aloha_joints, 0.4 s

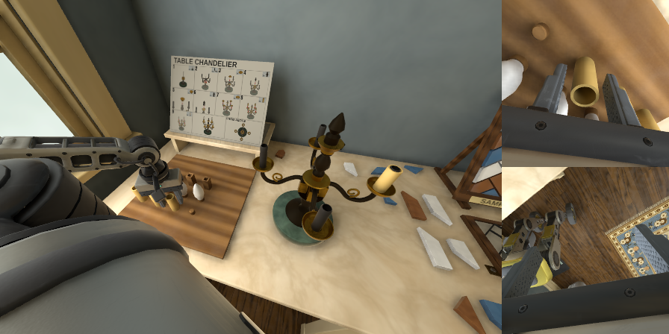R joints 24 116 14 109 129 -115 26, 250 -390 441, 0 0 -100, 0 -100 0, 110. L joints 91 113 -119 127 -109 68 -113, 208 445 52, 0 1 -100, -77 64 0, 44. Torso joints 473. Base. Head 36 44. Camera 106 49 510, 58 43 -69, 59 -80 0
[1.591, 1.976, -2.082, 2.209, -1.894, 1.186, -1.970, 0.40, 0.417, 2.018, 0.242, 1.911, 2.252, -2.008, 0.458, 1.00, 0.473, 0.000, 0.000, 0.000, 0.636, 0.762]

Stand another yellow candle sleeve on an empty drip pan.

[1.595, 1.949, -2.127, 2.182, -1.907, 1.149, -1.963, 0.40, 0.419, 2.016, 0.240, 1.913, 2.250, -2.008, 0.459, 1.00, 0.473, 0.000, 0.000, 0.000, 0.636, 0.762]
